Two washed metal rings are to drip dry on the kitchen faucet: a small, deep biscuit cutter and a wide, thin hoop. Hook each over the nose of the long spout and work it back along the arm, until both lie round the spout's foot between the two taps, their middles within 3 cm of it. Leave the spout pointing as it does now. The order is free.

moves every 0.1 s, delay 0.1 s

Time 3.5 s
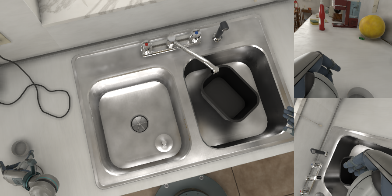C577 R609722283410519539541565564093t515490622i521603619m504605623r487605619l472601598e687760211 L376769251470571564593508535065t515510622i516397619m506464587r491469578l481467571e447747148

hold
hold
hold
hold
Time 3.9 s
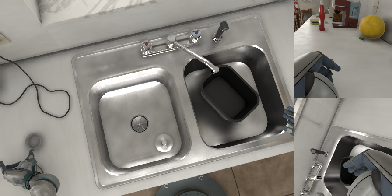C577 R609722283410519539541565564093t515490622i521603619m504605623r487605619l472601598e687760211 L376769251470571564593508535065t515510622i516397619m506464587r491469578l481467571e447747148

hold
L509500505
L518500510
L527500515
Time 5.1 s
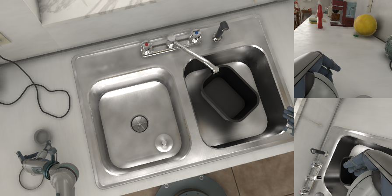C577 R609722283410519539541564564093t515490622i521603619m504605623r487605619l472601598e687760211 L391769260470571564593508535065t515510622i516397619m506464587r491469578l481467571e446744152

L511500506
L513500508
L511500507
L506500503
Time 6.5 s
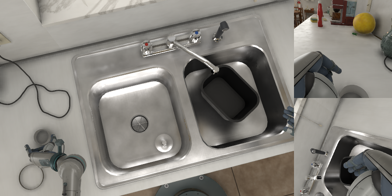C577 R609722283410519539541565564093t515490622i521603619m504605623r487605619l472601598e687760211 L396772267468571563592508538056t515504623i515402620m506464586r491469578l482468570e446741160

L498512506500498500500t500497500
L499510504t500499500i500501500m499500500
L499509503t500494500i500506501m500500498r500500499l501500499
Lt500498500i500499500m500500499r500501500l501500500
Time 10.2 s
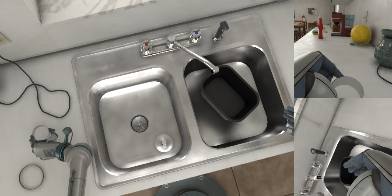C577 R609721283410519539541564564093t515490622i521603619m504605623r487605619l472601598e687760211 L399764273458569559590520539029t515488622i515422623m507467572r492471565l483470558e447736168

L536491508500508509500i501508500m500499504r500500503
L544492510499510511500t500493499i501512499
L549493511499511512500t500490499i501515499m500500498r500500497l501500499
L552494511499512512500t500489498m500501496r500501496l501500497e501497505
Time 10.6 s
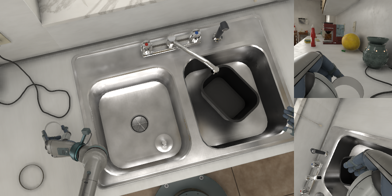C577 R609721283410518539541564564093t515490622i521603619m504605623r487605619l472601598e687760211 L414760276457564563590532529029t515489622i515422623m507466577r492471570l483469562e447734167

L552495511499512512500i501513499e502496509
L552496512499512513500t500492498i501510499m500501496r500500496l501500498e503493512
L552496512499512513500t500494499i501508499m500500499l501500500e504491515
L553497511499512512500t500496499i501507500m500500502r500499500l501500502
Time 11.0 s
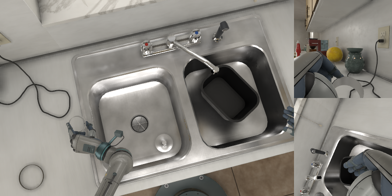C577 R609722283410519539541564564093t515490622i521603619m504605623r487605619l472601598e687760211 L436757282457557570586550512028t515489623i515423623m507467573r492471567l483469559e448732171

L553497511499512512500m500499505r499499502l500500504
L551497512499512512500r499499503
L551497512499512512500t500493499i501512499
L552497512499512513500t500490498i501515498m500500498r500500497l501500500e513489525
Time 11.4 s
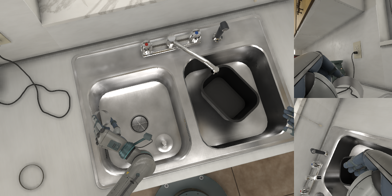C577 R609722283410519539541565564093t515490622i521603619m504605623r487605619l472601598e686760211 L459756287460551576576565496029t515489622i515422623m507467576r492470569l482469561e451726180

L552497512499512512500t500489498m500501496l501500498
L552498512499512512500t501490498i501511499l501500497
L551498512499512512500t500493499i501508500m500500497r500500496
L551498512500512512500t500494499i501508500m500500499l501500500e520491526
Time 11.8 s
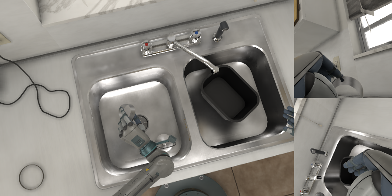C577 R609721283410519539541564564093t515490622i521603619m504605623r487605619l472601598e687760211 L483755293465545582560578483028t515489622i515424623m507467574r492470567l483469560e458720191

L551498512500512512500t500496499i501508500m500500502r499500500l501500502e520493525
L551499512499512513500t500493499i501511499m500500503r500500501l501500503e522493524
L551499513499512513500t500490498i501514498m500500501r500500499l501500501e522494522
L552499513499513512500t500489498i501515498m500500498r500500497l501500499e523496521
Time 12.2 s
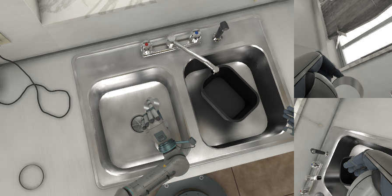C577 R609721283410519539541564564093t515490622i521603619m504605623r487605619l472601598e687760211 L505754298472540587540587473029t515489623i515422623m507467574r492470567l483469560e468716203

L551498513499512512500i501513499m500500497r500500496e522497519
L550498514499512512500t500492499i500510500
L551499514499512513500t500494499i500508500m500499500r499500499
L550500514499512512500t500495499m500500502r499500501l501499503
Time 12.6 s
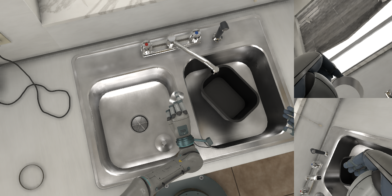C577 R609722283410519539541564564093t515490622i521603619m504605623r487605619l472601598e686760211 L528753305481537591517592466028t515488623i515423623m507467572r492471565l483470558e478715212

L550499515499512512500t500491499i501513499e521504515
L550499517499513513500t500489498i502515498m500501500r500500499l501500501e519506514
L549500519499513513500i502514499m500500498r500500497l501500499e520505513
L546500519499511510500t500490498i501511499m500500497r500500496l501500498e523506513
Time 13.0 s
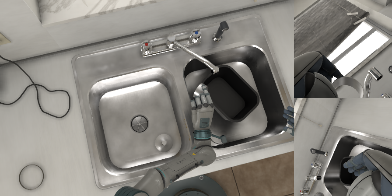C577 R609722283410519539541565564093t515490622i521603619m504605623r487605619l472601598e687760211 L551753312491536593492593463029t515489623i515423623m507467574r492471567l483469560e488716219

L541501520499507507500t500493499i501509500m500500499r500500497l501500499e524508513
L531501519499504504500t500495499i501508500m500500502r499500500l501500502
L517502516t500496499i501507500m500499504r499500503l501500504
L508501511t500492499i501511499m500499505l501500505
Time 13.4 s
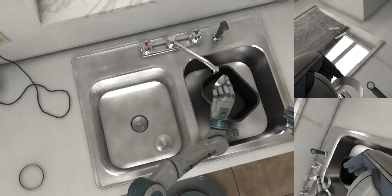C577 R609722283410519539541565564093t515490622i521603619m504605623r487605619l472601598e686760211 L568754319497537593478590464029t515489623i515422623m507468571r492471564l483469557e498719225

L502500505t500489498i501514498m500500501r500500499l501500501
Lm500500498r500500496l501500499
Lt501490498i501511499m500501496l501500498
Lt500492499i500508500m500500497
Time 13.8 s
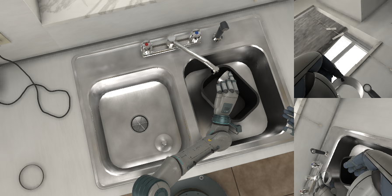C577 R609722283410519539541564564093t515490622i521603619m504605623r487605619l472601598e687760211 L571754323497537593477590463028t515489623i515424623m507467575r492471568l483470560e501720226

L496498502t500495499i500507500m500500501r500500499l501499501
L491495507500498500500t500496499m500499503r500500502l501499503
L486494511t500493499i501511499m500499504l501499504
L484495513499498500500t500490498i502515499m500500501r499500500l501500501
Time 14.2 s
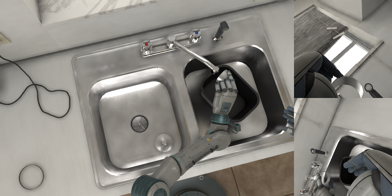C577 R609722283410518539541565564093t515490622i521603619m504605623r487605619l472601598e687760211 L569753325496537593478590463029t515489623i515422623m507467573r492471566l483469559e500720226

L484497514498498500500t500489498m500501498r499500497l501500499
L484500515498499499500t500490498i501512499m500501496l501500498
L484502515498500497500t500493498i501510499m500500497r500500497e490509501
L483502516496500495500t500490498i501513499r500500497e489510501
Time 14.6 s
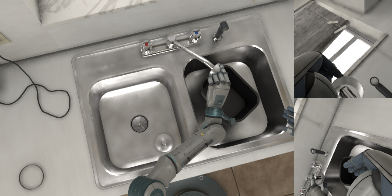C577 R609722283410518539541565564093t515490622i521603619m504605623r487605619l472601598e687760211 L562752331494539592479590461028t515489623i515423623m507468573r492471566l483469559e498721226

L480501518494500494500t500491498i501512499m500500499l501500499
L479500519492500493500t500493498i501511499l501500500
L477501521492500491500t500493499m500500501l501500501
L475505523491500490500i501510500r499500500
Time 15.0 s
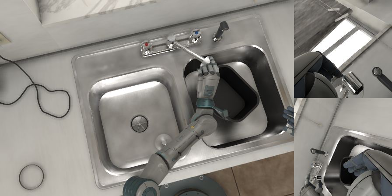C577 R609722283410519539541565564093t515490622i521603619m504605623r487605619l472601598e687760211 L554752338498547588487587453028t515488622i515422623m507467571r492471564l483469558e493724226

L474509524491500491500t500494499m500500502l501500502
L475511524492500492500t500495499i501509500m500500503r500500502l501500503
L475513523493500492500t500491498i501513498m500500502r500500501e497518504
L476513522494500493500t500489498i501514498m500500499r500500498l501500501
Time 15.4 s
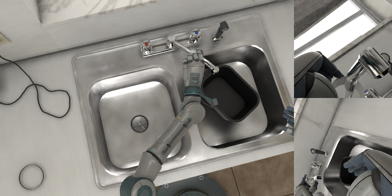C577 R609722283410519539541565564093t515490622i521603619m504605623r487605619l472601598e687760211 L543756348506558581499582442029t515489623i515423623m507467573r492471566l483470559e491729226

L477512521495500494500t500488498m500500497l501499499
L479510520496499494500t500490498i501511499l501499498
L482509516497499495500t500492499i501509500
L486507512499499496500t500494499i500508500m500500501l501500501
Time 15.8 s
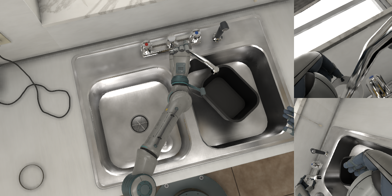C577 R609722283410519539541564564093t515490622i521603619m504605623r487605619l472601598e687760211 L533762358512563577508576436028t515489623i515424623m507467572r492471565l483469558e492736228

L491504508500499497500t500496499i500508500m500500503r499500501l501500503
L497502503500499499500t500494499i501510499m500499505r499500503l501500504
Lt500490498i501514498m500500502r500500501l501500502
L500499500t500489498i501515499m500500498r500500497l501500500
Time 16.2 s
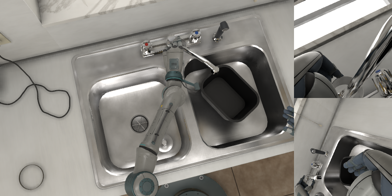C577 R609722283410519539541564564093t515490622i521603619m504605623r487605619l472601598e687760211 L529764361514564576512575435029t515489623i515422623m507467574r492471567l483469559e493740229

Lt500490498i501513499l501500498
Lt500492499i501510500
L499501503t500495499i501508500m500500501r500500499l501500501
L497501507500500501500t500496499i501507500m500500503r499499502l501500503
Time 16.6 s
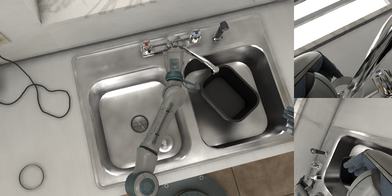C577 R609722283410519539541565564093t515490622i521603619m504605623r487605619l472601598e687760211 L529764361513564576512575435028t515489623i515423623m507467572r492471565l483469558e493740229

L495502510t500492499i501512499m500499504l501500504
L493502510500500501500t500489498i502515498m500500501r499500499l501500501
L491502508498499499500m500500498r500500497l501500499
L491503507494500495500t500490498i501511499m500501496r500500496l501500498
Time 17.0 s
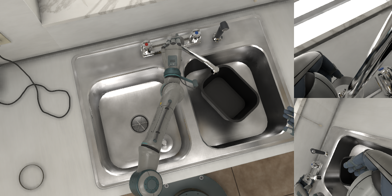C577 R609722283410519539541565564093t515490622i521603619m504605623r487605619l472601598e687760211 L527764365512564576511575435028t515489623i515424623m507467575r492470568l483470560e497742231

L493504505493500493500t500493499i500508500m500500497
L496502504493500493500t500494499i500507500m499500500r500500499l501499501
L498506503493500493500t500496499m500499503r500500501l501499503
L498505502493500493500t501492499i502514499
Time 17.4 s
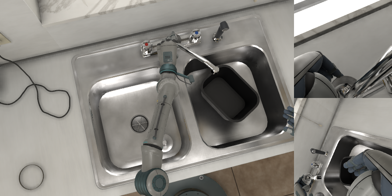C577 R609721283410519539541564564093t515490622i521603619m504605623r487605619l472601598e687760211 L524766367518569570517568428028t515488622i515421623m507467572r492471565l483470558e503741232

L498499502496500495500t501491499i502516499m500500501r499500499l501500501
Lm500500498r499500497l501500499
L500499500t501490498m500501496l501500498
Lr500500497
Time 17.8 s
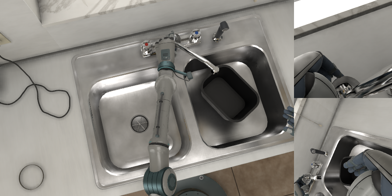C577 R609722283410518539541564564093t515490622i521603619m504605623r487605619l472601598e687760211 L524766368523572566521562425028t515488622i516423623m507467574r492471567l483469560e508739233

Lt501489498
L501506500498499500500
L501510500496499499500e518499501
L501504500497499498500e524496502
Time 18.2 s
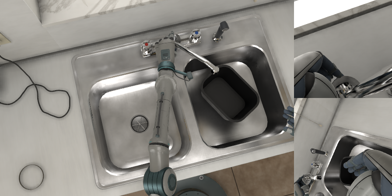C577 R609721283410519539541564564093t515490622i521603619m504605623r487605619l472601598e687760211 L523767368523572565522561424027t515487622i516422623m507468571r492471564l483469558e509738233

L500499502498499498500t500494499m500500499l501500500e521501500
L499499502498499498500e516505501
L500499501497499498500e511506500
L496496502498499497500t501490498
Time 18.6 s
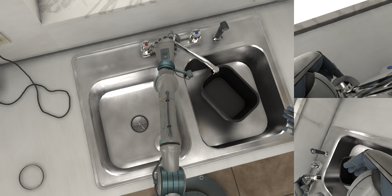C577 R609722283410519539541565564093t515490622i521603619m504605623r487605619l472601598e687760211 L523767368524574563525558423028t515488622i516422623m507468570r492471564l483469557e518738234

L496497502497499496500e491524502
L500503501495498495500e490527502
L501504500496496493500t501491498i500510499e494517501
L501504500498495493500t501494499i500508499m500500502l501500501e498507500
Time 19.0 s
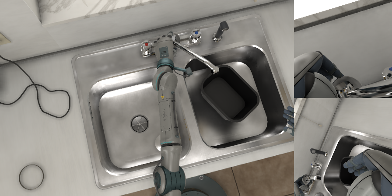C577 R609722283410518539541565564093t515490622i521603619m504605623r487605619l472601598e687760211 L522767369527575560528554420028t515489623i516424623m507468570r492471564l483469557e516747234

L501504500498494493500t502491499i500513499l501500502e500504500
L500504500498494493500i500515499l501500501e501502500
L499505501498494494500m500499500e503500500
L499504500499495495500i501516499m500500499l501500500e502500500
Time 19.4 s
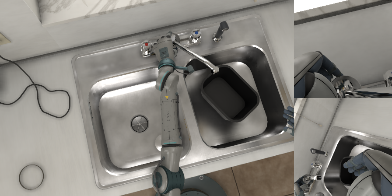C577 R609722283410518539541565564093t515490622i521603619m504605623r487605619l472601598e687760211 L523767369530575560540547421027t514487622i515421623m507468571r492471564l483469558e516749234

L499504500499497497500t503492499e501501500
Lm500500499
hold
hold
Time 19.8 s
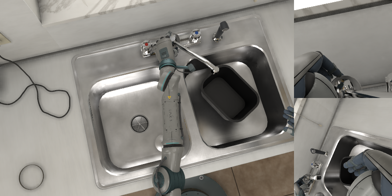C577 R609722283410518539541565564093t515490622i521603619m504605623r487605619l472601598e687760211 L522768369530574561545545423027t513487622i516421623m507468571r492471564l483469557e516749234

Lt502496500i500508500
Lt499500500i499500500r500500501l500500501
Lt500502500i500498500r500500501l500500501
Lt500504500i500497500r500500499l501500500
Lt501506500i500495500m500500505r500500503l500500502
Li499494499m499498509l500501505
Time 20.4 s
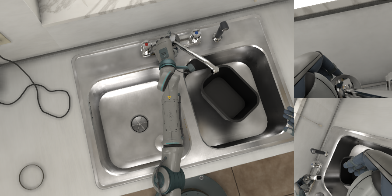C577 R609721283410518539541564564093t515490622i521603619m504605623r487605619l472601598e687760211 L522768369530574560545545423030t513488622i516417623m507467570r492471565l482470558e516749234

Li499495499r499501506l500499509
Lt501501500m499497509r499499508l500499506
L493493501501499500500t501500500i499500500m500498508e506488500
L493491498i500501500m500498507r499498505l500499502e515466498
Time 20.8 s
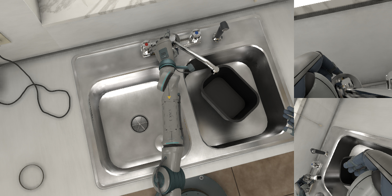C577 R609721283410518539541564564093t515490622i521603619m504605623r487605619l472601598e687760211 L522769369530574560546544423040t514493622i515411622m506466579r492471572l482470565e516749234

L498492494500500500500l500499502
L504495493499501500500t500498500r500499503l500499505
L501498496m500500501
hold
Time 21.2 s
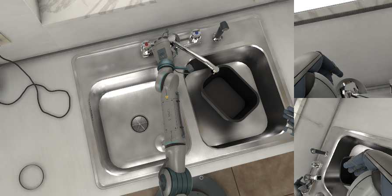C577 R609721283410518539541564564093t515490622i521603619m504605623r487605619l472601598e687760211 L521765367530574561546545423040t515493622i515412622m506464586r491469577l482468567e521736233

hold
hold
L500503501505498497500t500501500i500499500
L500507503509496494500
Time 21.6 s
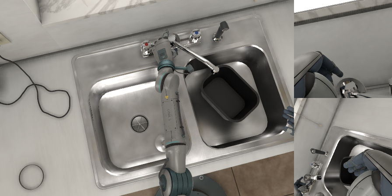C577 R609722283410518539541565564093t515490622i521603619m504605623r487605619l472601598e687760211 L521765367530574560546544423040t515493622i515412622m506464587r492469578l482468570e521735233

L501509503511496493500
L502507503511496494500
L502501502508497496500
hold
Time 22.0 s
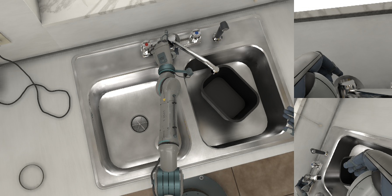C577 R609722283410519539541565564093t515490622i521603619m504605623r487605619l472601598e687760211 L521768368532561572555551433041t515494622i515411622m506464587r492469578l482468570e515735233

hold
Lt500495500i500505501
Lt500496500i500502500
Lt500493500i500507501m500501498r500500498l501500499
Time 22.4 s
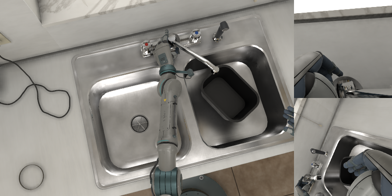C577 R609722283410518539541565564093t515490622i521603619m504605623r487605619l472601598e687760211 L522768369532559574556552435040t515493622i515412622m506464587r492469578l482468570e514736233

Lt500493500m500500501r500500499l500499501
Lt500502500i500506500m500500501
Lt500505500m500499501
Lt501501500i500501500
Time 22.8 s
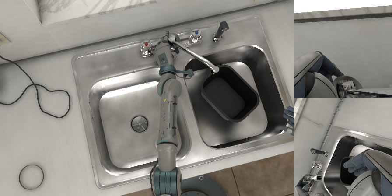C577 R609722283410518539541565564093t515490622i521603619m504605623r487605619l472601598e687760211 L522768368532559574556552435033t515489622i515417623m506464586r492469578l482468570e514736233

Lt500494499i500504500m500501497r500501498l501501499
Lt501485499i501512500m500502496r500501496l501501496
Lt501485498i501513499m500502496l502501496
L499500500499501500500i501513499m500502496r500501496l502501496
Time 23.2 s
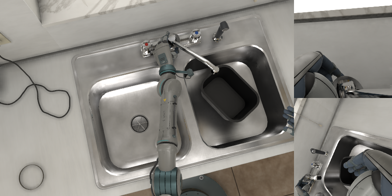C577 R609722283410518539541565564093t515490622i521603619m504605623r487605619l472601598e687760211 L522768369532559574556552435032t515489622i515420623m506465585r492469577l482468569e514736233

L499499501497504500500m500502496r500501496l502500496
L498499502496506500500m500501496r500501496l501501496
L496501502495504499500m500501496r500501496l501501496
L497501502496501497500i500510500m500501496r500501496l501501496
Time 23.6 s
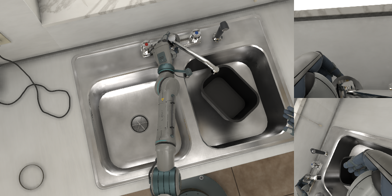C577 R609722283410518539541565564093t515490622i521603619m504605623r487605619l472601598e687760211 L522768369536562570552549430029t515489622i515422623m506467580r492470572l483469563e513738233

L498503502496499495500t499489498i500508500m500501496r500501496
L498502501496498494500t499491499i500506500m500501496r500501496
L500500501t498490499i501507500m500500496r500501496l500499499
Lt499487498i501511499r500500496l500499499
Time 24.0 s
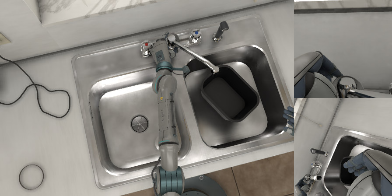C577 R609722283410518539541565564093t515490622i521603619m504605623r487605619l472601598e687760211 L521769369540563566555541427029t516489622i515422623m507468575r492472568l484470559e517741234

Lm500500497l500499499
Lt500486498m500500497
Lt500487498i501509500r500500497l500500499
Lt500490498i501507500
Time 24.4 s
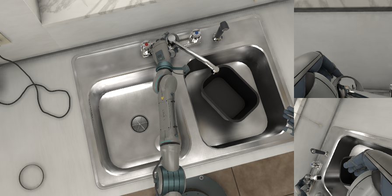C577 R609722283410518539541564564093t515490622i521603619m504605623r487605619l472601598e687760211 L521769369540563566556540428029t515489623i515422623m507468571r492472566l483469557e517742234

L500502500499498497500t500493499i501505500m500500501r500499498l501500501
L500504500497494492500t500491499i501506500m500499503r499499500l501500503
L500505500496491488500t500487498i501511499m500500502r499499499l501500502
L500505500497491487500m501500500e506502500
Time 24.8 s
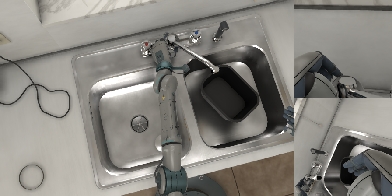C577 R609721283410519539541564564093t515490622i521603619m504605623r487605619l472601598e687760211 L521770369541562566561535429029t515489623i516421623m507468571r492471565l483469557e519742234

L500506500498491487500t501486498i501514499m500500498e500501499
L498505500498491486500t501487498i501512499l501500500
L499504500497493489500t500493499i500506500m500500499r500500499l501500500
Lt500499500i500501500m500500501r500500499l500500501
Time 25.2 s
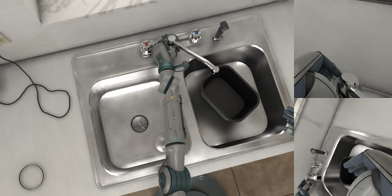C577 R609722283410519539541564564093t515490622i521603619m504605623r487605619l472601598e687760211 L521772369544557570575519437028t515488622i516422623m507467571r492471565l483469557e521744234

Lt500502500i500498500r500500501l500500501
Lt500504500i500496500r499500500
Lt500508499i500490499m500500504r500500503l500500502
Lt500508499i500490499m500498508l500501505
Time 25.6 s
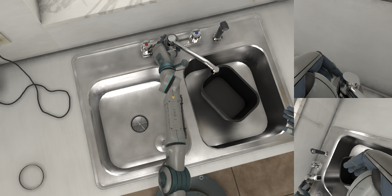C577 R609722283410518539541565564093t515490622i521603619m504605623r487605619l472601598e687760211 L521772369544556570578515439032t514490623i515419623m507467571r492471566l483469558e521745234

Lt500502499i500494499m500498511r500500503l500499509
Lt500499500i500499500m499497510r500500503l500499506
Lm499498507r500499503l500499504
Lm500498504r500499503l500499502
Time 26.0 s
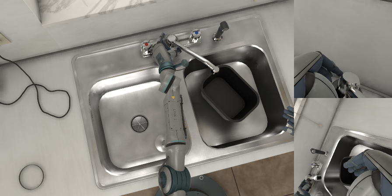C577 R609722283410518539541565564093t515490622i521603619m504605623r487605619l472601598e687760211 L521772369544556570578515439042t515495622i515410622m507466582r492471570l482469564e521745234

Lm500499503r499499503l500499502
Lt501499500r499499503l500499502
Lr499499503l500499502
Lt500499500r500499503l500499502
Lr500499503l501499502
Ll501500503
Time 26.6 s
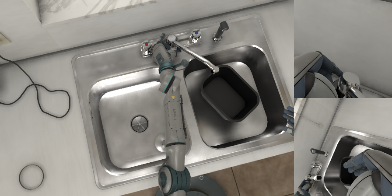C577 R609722283410518539541565564093t515490622i521603619m504605623r487605619l472601598e687760211 L521772369544556570578515439041t515494622i515411622m506464587r491469577l481468568e521745234

hold
L495497498l500500501
L492491493l500500501e503467495
L495489490e502463495
Le499480496
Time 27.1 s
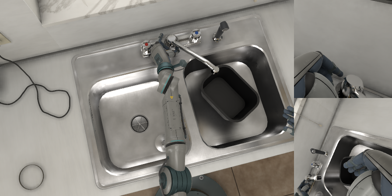C577 R609722283410519539541565564093t515490622i521603619m504605623r487605619l472601598e687760211 L518771368544556570578515439041t515494622i515411622m506464587r491468578l482468570e521739234

L500499498
hold
Le495499500
L500499500
